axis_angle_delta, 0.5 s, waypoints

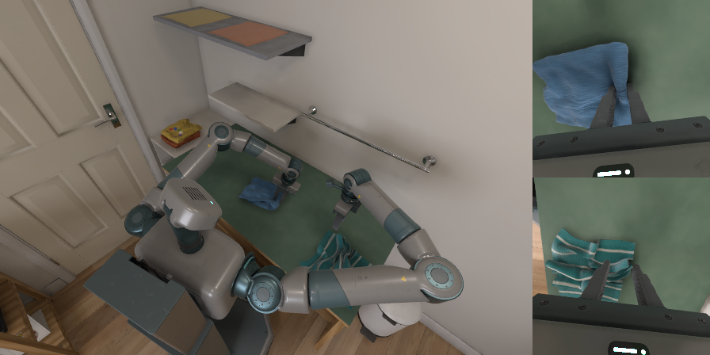R 474 -371 152, 0 0 -100, 97 -25 0, 45. L 569 -56 18, 0 23 -97, 1 -97 -23, 23. Base. Camera -148 -332 995, 62 30 -73, 45 -89 2

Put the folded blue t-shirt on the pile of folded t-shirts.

right position: 0.0 0.0 0.0
left position: 0.0 0.7 -0.1; rotation: 0.98 0.17 0.03 0.7; gripper: 1.0
base: 0.0 0.0 0.0
